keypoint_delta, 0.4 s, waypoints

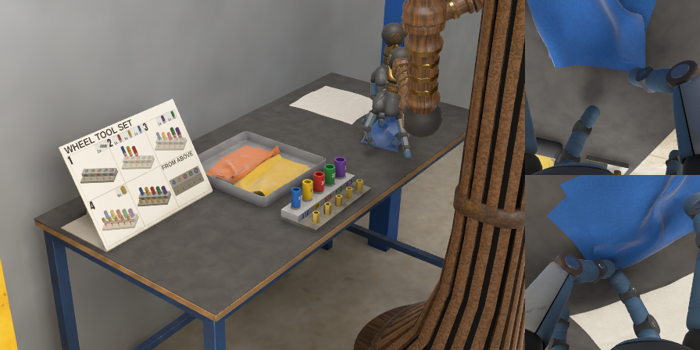R 447 1128 2596, 0 100 -1, -94 0 33, 0, tips 0 -9 175, 115 0 177, 0 8 173, -116 0 177. L 398 1128 2339, -13 99 -5, 92 14 36, 61, tips 0 41 179, 143 0 160, 0 -40 179, -146 0 158. Base. Camera 1166, 0 47 88, 100 0 0

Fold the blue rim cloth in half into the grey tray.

R501500500503500499495500502t500516489i500500500m500478484r500500500 L496494504497499499504500504t500499500i504500496m500500500r501500501 B500500500
